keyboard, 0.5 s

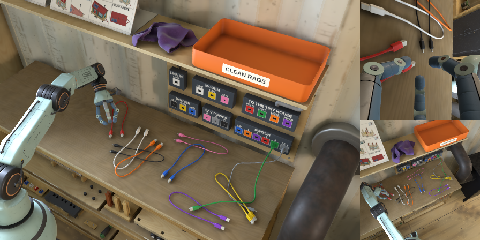R -340 1219 1245, 30 62 -72, -72 -34 -60, 33, tips 0 -25 147, 21 12 147, -22 12 147. Base. Camera 1298, 0 70 72, 100 0 0

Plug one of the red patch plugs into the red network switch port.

> f15 s4 i3 e4 j7
